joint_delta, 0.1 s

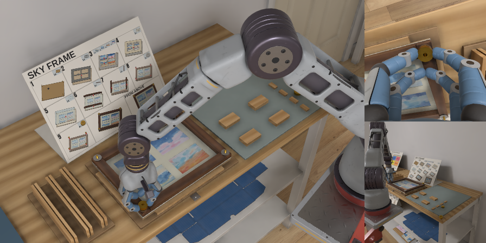R joints -44 44 94 0 42 -23, 720 423 860, 0 0 -100, 39 92 0, 19, tips 18 -17 146, 18 18 146, -18 6 143, -18 -7 143. Torso joints 403. Base. Camera 155 914 1919, 45 -53 -72, -76 -65 0

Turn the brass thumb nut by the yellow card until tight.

R501492517500492798485t500509496i500487495m500497498r500503498 B500500500
